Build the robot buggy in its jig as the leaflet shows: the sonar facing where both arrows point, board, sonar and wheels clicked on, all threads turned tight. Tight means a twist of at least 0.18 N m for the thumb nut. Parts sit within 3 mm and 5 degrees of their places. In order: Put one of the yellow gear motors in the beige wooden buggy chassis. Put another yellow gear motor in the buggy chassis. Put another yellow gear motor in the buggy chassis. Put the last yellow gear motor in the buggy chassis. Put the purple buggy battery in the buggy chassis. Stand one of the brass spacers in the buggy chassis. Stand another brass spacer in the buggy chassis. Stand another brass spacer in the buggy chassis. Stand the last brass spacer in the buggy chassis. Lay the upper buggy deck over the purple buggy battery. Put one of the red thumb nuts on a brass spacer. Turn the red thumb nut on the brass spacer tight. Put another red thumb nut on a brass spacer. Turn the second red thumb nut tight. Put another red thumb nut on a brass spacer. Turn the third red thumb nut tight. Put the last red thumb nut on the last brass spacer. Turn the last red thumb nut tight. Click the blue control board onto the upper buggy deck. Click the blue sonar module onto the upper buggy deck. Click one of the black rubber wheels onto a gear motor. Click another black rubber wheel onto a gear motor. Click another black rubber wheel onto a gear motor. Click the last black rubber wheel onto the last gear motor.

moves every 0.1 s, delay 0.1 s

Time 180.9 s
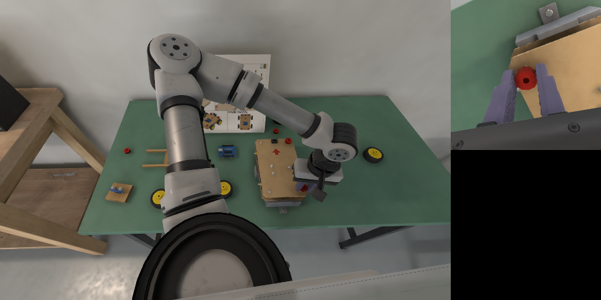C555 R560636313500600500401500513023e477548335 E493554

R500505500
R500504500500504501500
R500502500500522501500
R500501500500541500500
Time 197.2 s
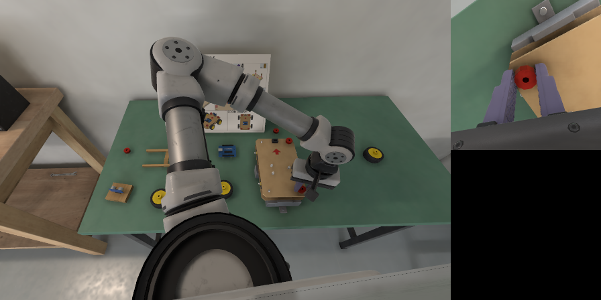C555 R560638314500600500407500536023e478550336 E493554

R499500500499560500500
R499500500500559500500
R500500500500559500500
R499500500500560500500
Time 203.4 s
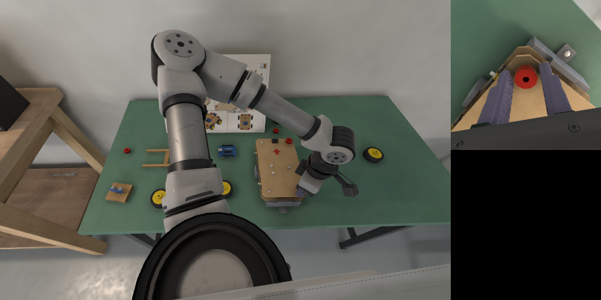C555 R560638314499600500441500419031e479547335 E493554

hold
hold
R500500500500500500483
hold
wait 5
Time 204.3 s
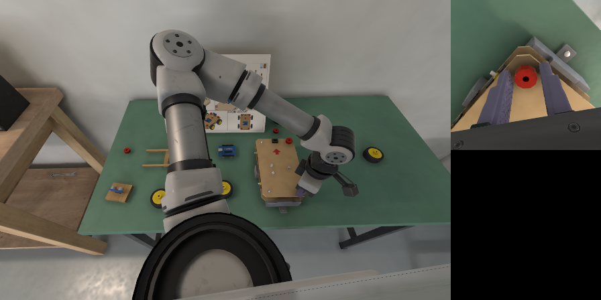C555 R560638314500600500442500419027e479547335 E493554

hold
R500501500500513500500
R500501500500535500500
R500501500500552500500
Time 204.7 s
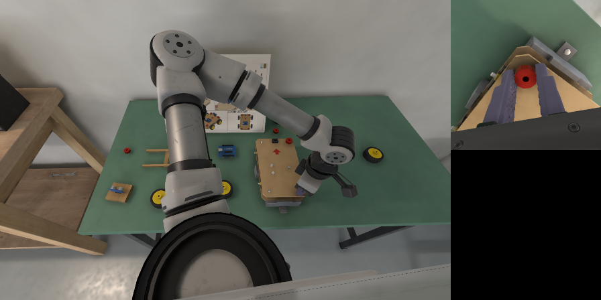C555 R560638314500600500433500426023e479547335 E493554

R500501500500559501500
R500501500500560501500
R500501500500560500500
R500501500500560500500e496510502
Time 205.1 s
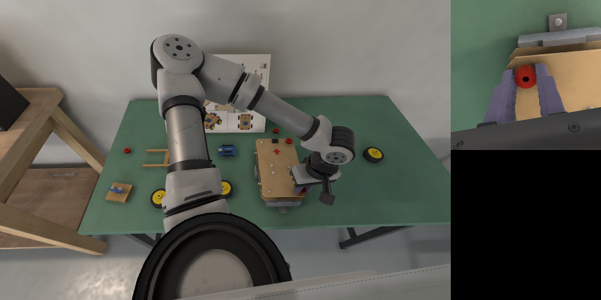C555 R560638314500600501400500496023e478549335 E493554

R500501500500560500500
R500501500500560500500
R500501500500560501500
R499501500500560501500
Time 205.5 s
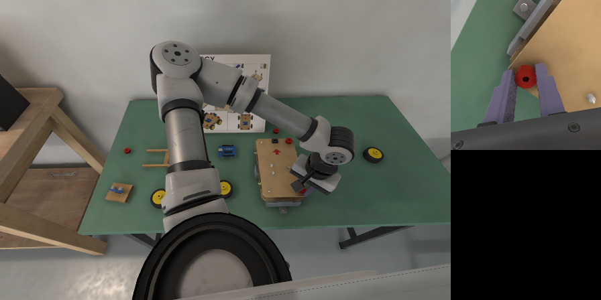C555 R560638314500600501429500570023e477552336 E493554

R499501500500560501500
R499501500500560500500
R500501500500560500500
R500501500500560500500
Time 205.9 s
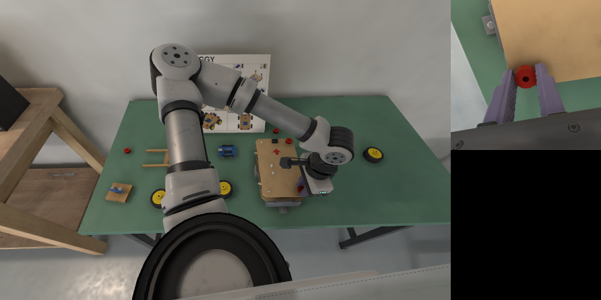C555 R560638314500600501503499600023e477553336 E493554

R500501500500560501500
R499501500500560501500
R499501500500560500500
R500501500500560500500
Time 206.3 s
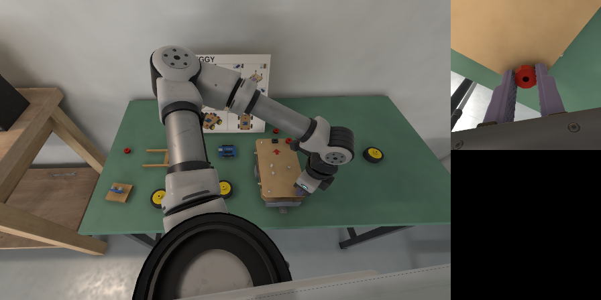C555 R560638314500600500576500565023e476554336 E493554

R500501500500560500500
R500501500500560501500
R500501500500560501500
R500501500500560500500
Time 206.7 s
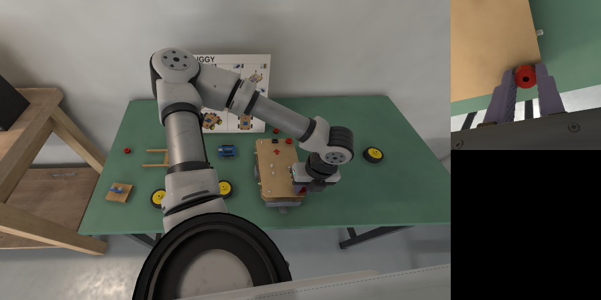C555 R560638314500600500599500489023e476555336 E493554

R500501500500560500500
R500501500500560500500
R500501500500560500500
R500501500500560500500
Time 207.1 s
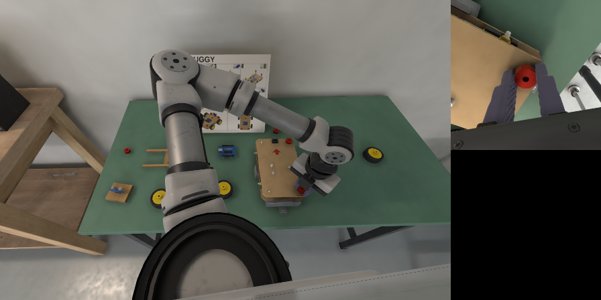C555 R560638314500600500559500419023e476556337 E493554

R500501500500560500500
R500501500500547500500
R500501500500525500500
R500501500500508500500
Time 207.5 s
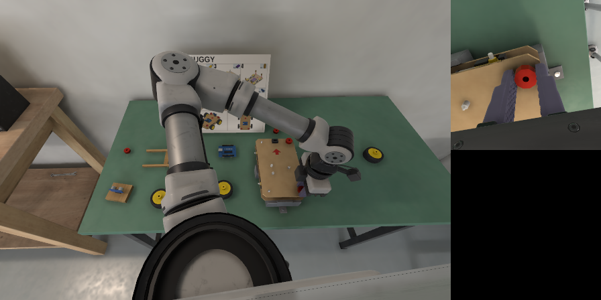C555 R560638314500600500492500400023e476556337 E493554

hold
hold
R500501500500499500510
R500501500500499500508
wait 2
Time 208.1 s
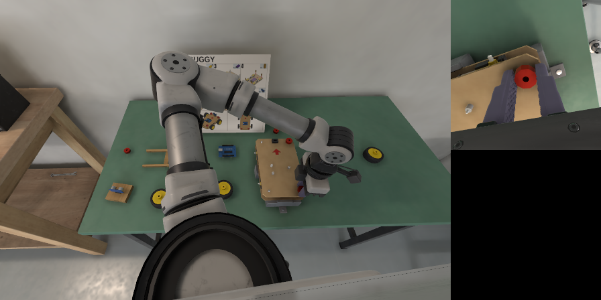C555 R560638314500600500489500401023e476556337 E493554

hold
hold
R500500500500497500500
R500500500500478500500
R500500500500457500500
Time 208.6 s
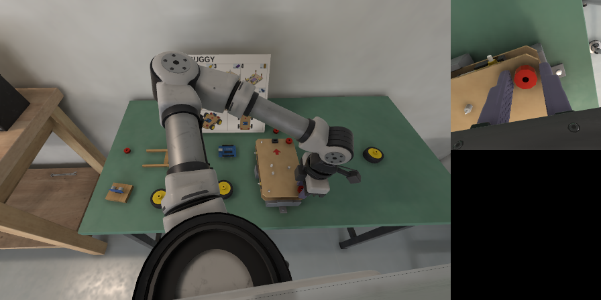C555 R560638314500600500490500400031e476557337 E493554

R500500500500445500500e500502500
R500500500500443500500
R500500500500442500500
R500500500500442500500
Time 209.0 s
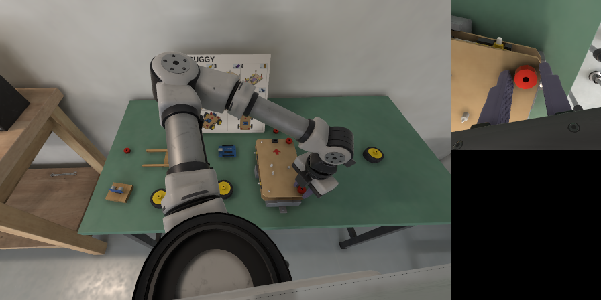C555 R560638314500600500554500416031e476557337 E493554

R500500500500442500500
R500500500500442500500
R500500500500442500500
R500500500500442500500
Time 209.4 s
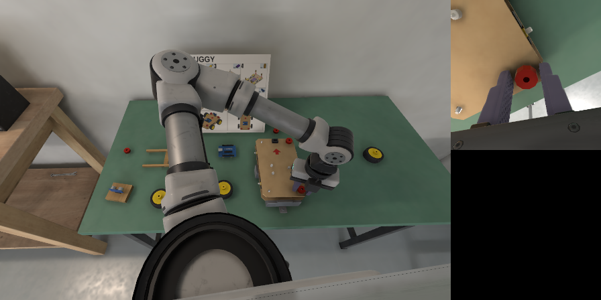C555 R560638314500600500598500480031e476556337 E493554

R500500500500443500500
R500500500500443500500
R500500500500442500500
R500500500500442500500
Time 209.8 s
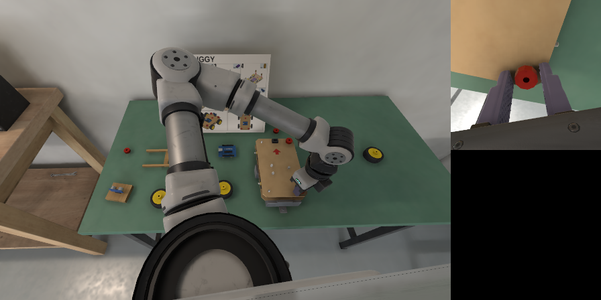C555 R560638313500600500583500555031e476555336 E493554

R500500500500442500500
R500500500500442500500
R500500500501442500500
R500500500501442500500
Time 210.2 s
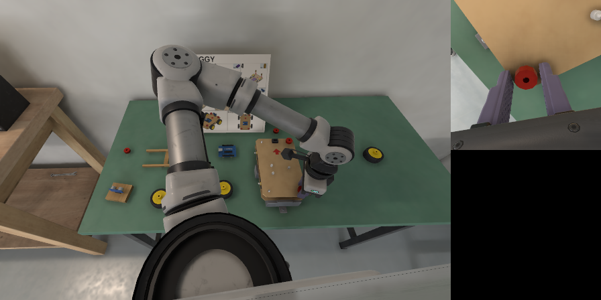C555 R560638313500600500518500598031e477553336 E493554

R500500500500442499500
R500500500500442499500
R500500500500443500500
R500500500500443500500
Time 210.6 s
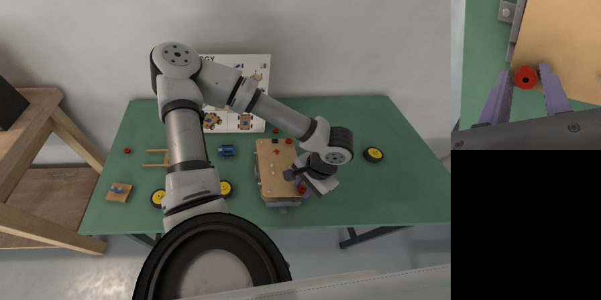C555 R560638314500600500442500582031e477552336 E493554

R500500500500442500500
R500500500500442500500
R500500500500442500500
R500500500500442500500
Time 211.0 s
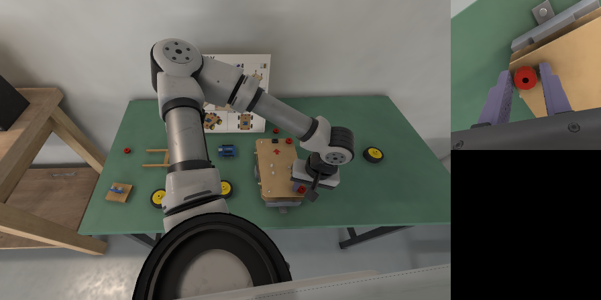C555 R560638313500600500401500516031e478550336 E493554

R500500500500442500500e499499500
R500500500500446500500
R500500500500465500500
R500500500500485500500
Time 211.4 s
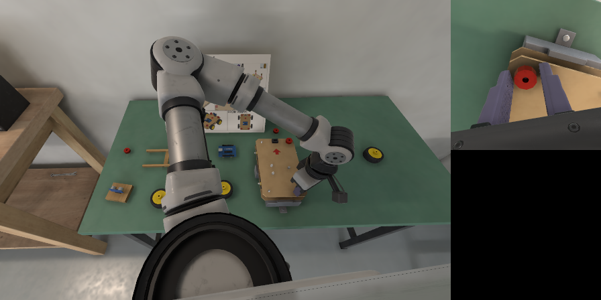C555 R560638313500600500419500442031e478549336 E493554

hold
hold
R500500500500501500483
hold
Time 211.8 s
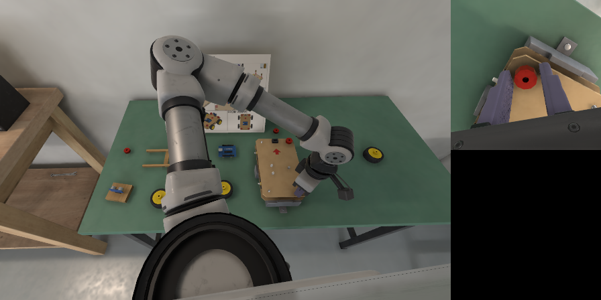C555 R560638313500600500427500432031e478549335 E493554

hold
hold
R500500500500503500500
R500500500500522500500
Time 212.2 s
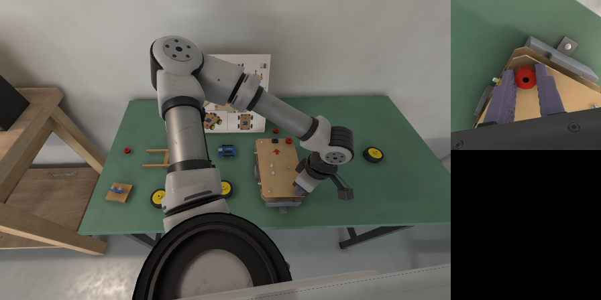C555 R560638313500600500427500432022e478549335 E493554

R500500500500544500500
R500500500500557500500
R500500500500559500500
R500500500500559500500
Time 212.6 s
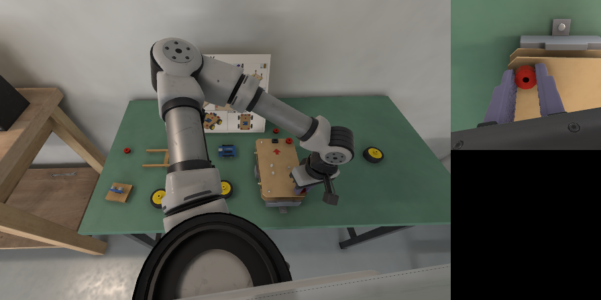C555 R560638313500600500401500484022e478550336 E493554

R500500500500560500500
R500500500500560499500
R500500500500559499500
R500500500500559499500
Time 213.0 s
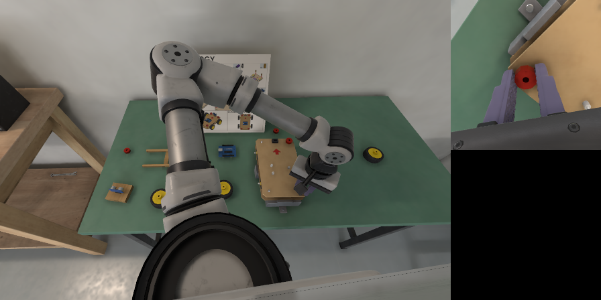C555 R560638314500600500421500562022e477552336 E493554

R500500500500560500500
R500500500500560500500
R500500500500559500500
R500500500500559500500
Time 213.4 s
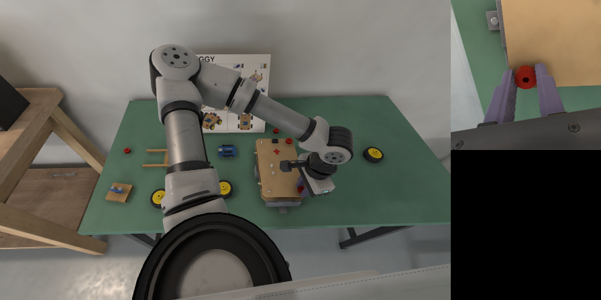C555 R560638314501600500491500600022e476553336 E493554

R500500500500560500500
R500500500500560500500
R500500500500560500500
R500500500500559500500
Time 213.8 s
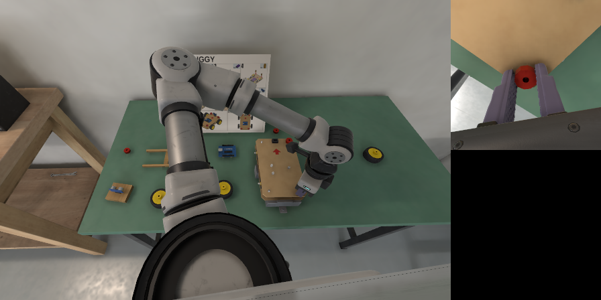C555 R560638314500600499566500575022e476554336 E493554

R500500500500560500500
R500501500500560500500
R500501500500561500500
R500500500500561500500
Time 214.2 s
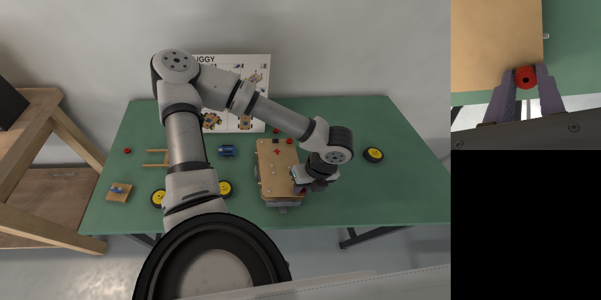C555 R560639314500600499600500503023e476555337 E493554

R500500500500556500500
R500500500500537500500
hold
R500500500500504500500
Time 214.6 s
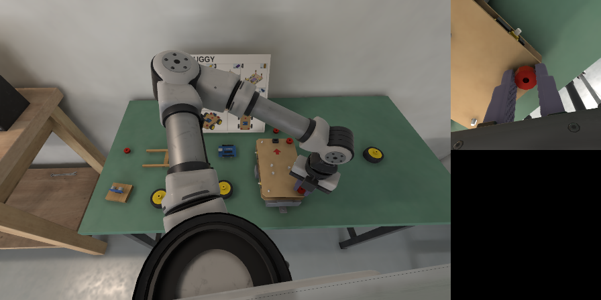C555 R560639313499600500583500444022e476556337 E493554

hold
hold
R500500500500501500515
hold
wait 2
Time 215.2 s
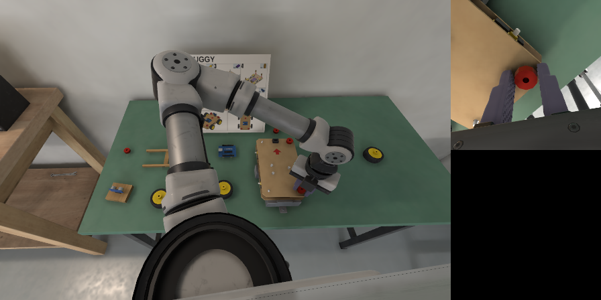C555 R560639313499600500582500443034e476556337 E493554

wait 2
R500498500
R500493500
R500485502500498500500
R500476505500495500500
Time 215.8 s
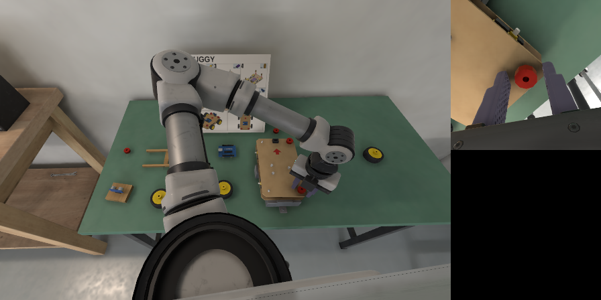C555 R560638314499600500582500443037e476555337 E493554

R499474513500487500500
R498478525500477500500
R497485537500466500500
R497490547500457500500
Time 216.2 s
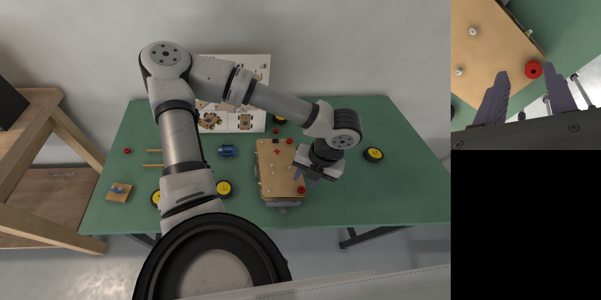C555 R559628319500600500590500457037e473551335 E493554

R496494553500452500500
R496498555500449500500
R496502555500449500500
R496505555500449500500
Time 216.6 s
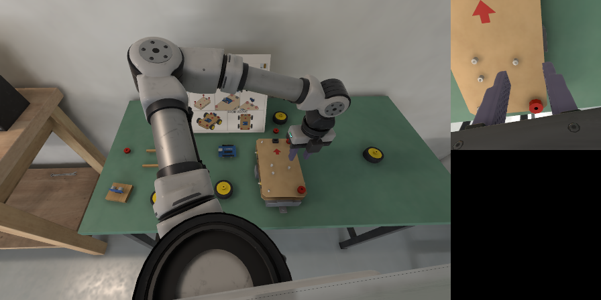C555 R558625338500600499598500519037e470549333 E493554

R496509556501449500500
R496513556501449500500
R496517555501449500500
R496520555501449500500
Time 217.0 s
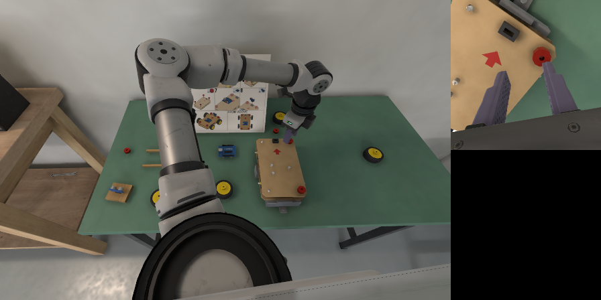C555 R556629360500600499562501579037e473550334 E493554

R497522552501452500500
R497523547501456500500
R498520537501466500500
R498514525501477500500
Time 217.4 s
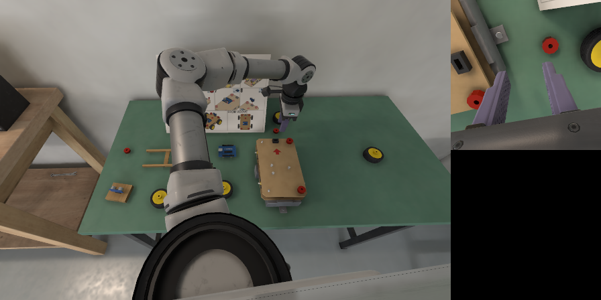C555 R555637381500600499500501600037e479556337 E493554

R500508514501488500500
R500503506501495500500
R500501501
R500500500501500500500
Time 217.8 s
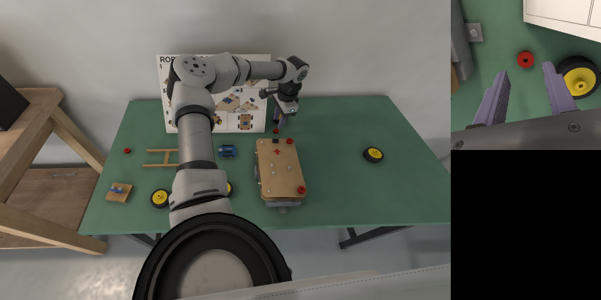C555 R554641388500600499477501597037e483559339 E493554

hold
hold
R501504499500500500497
R501509499500499500500
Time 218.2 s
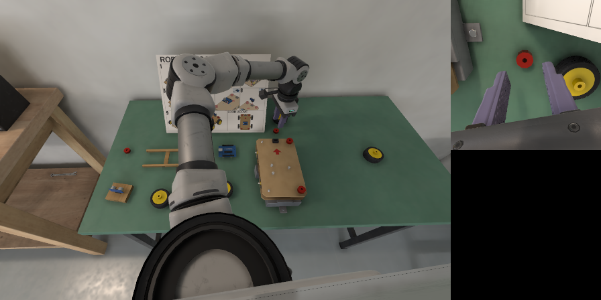C555 R554641388500600500477500597037e483559339 E493554

R502518499
R502524500500498500500
R502526500
R500524500
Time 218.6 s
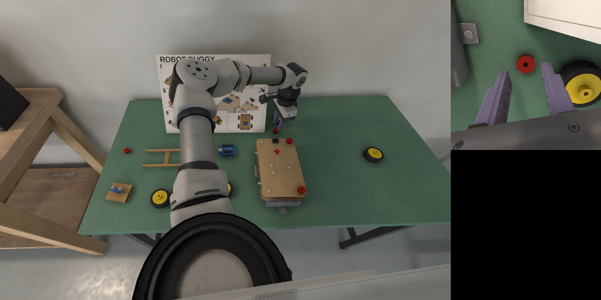C555 R555647388500600500475500597034e484562339 E493554

R500516500
R500510500
R500504500
hold
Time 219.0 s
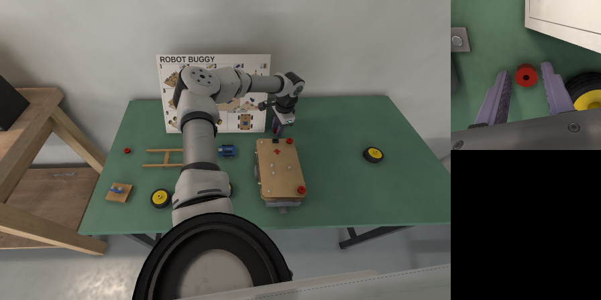C555 R555654388500600500475500597034e485566340 E493554

hold
hold
R500500500500500500479
hold
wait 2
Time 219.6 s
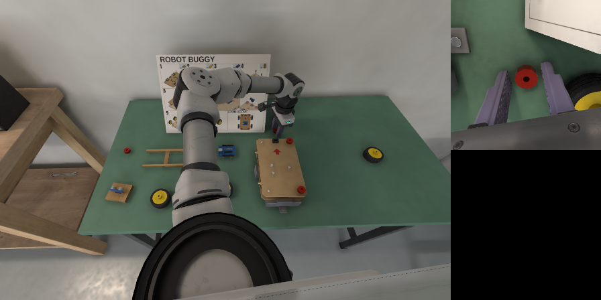C555 R555655388500600500475500597029e485566340 E493554

hold
hold
R500497500
R500493500
R500485500500499500500
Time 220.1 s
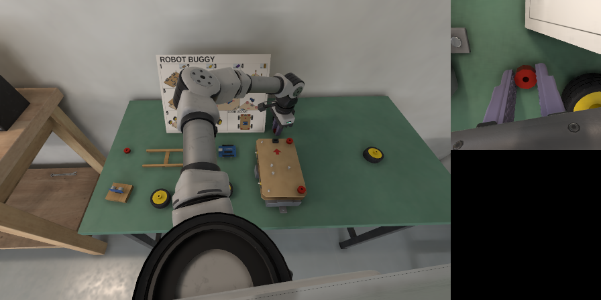C555 R555655388500600500475500597023e485566340 E493554

R500477500500498500500
R498473498500493500500
R496474495500486500500
R493479492500475500500
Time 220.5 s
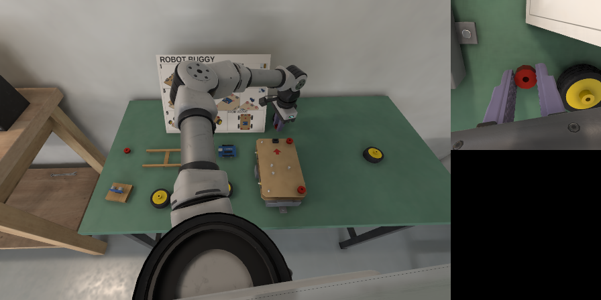C555 R555647388500600500471500596023e483562339 E493554

R491483488500465499500
R489486486499457499500
R488487485499453499500
R487489485500451500500
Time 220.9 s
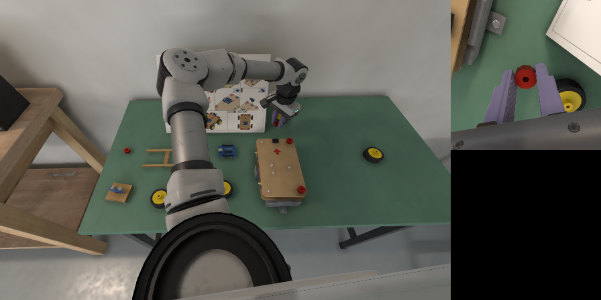C555 R552639383501600501433500574023e478554337 E493554

R487490484500451500500
R487491484500451500500
R487492484499451500500e484488491
R487493484499451500500e482495492
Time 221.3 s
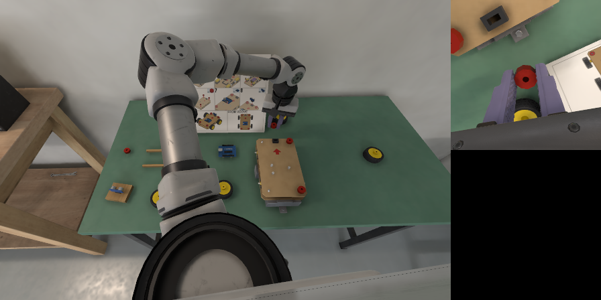C555 R547635377500600501401500516023e473546333 E493554

R487495484500451500500e479502493
R487496484500451500500e481500493
R488497483500451500500e481502493
R488498484500451500500e484498492
